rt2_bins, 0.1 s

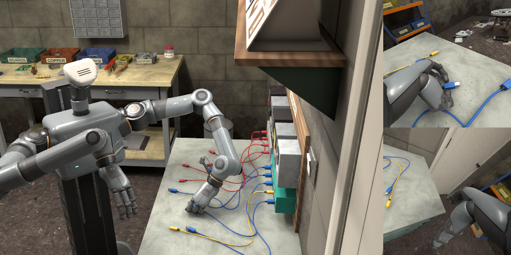R 503 -49 200, 0 0 -100, 100 0 0, 96, tips 17 -13 122, 29 106 123, 6 107 125, -18 107 121. L 447 265 0, -42 -5 -91, -41 90 14, 9, tips 17 -29 107, 26 -64 109, 6 -44 75, -13 -40 67. Base. Camera 1516 -447 1002, -74 50 -45, 57 82 -3

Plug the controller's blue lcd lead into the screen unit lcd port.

0 128 128 128 128 128 128 0 128 128 128 128 128 128 128 128 128 128 128 128 128 128 128 128 128 128 232 128 128 128 128 128 128 128 128 128 128 128 128 128 128 128
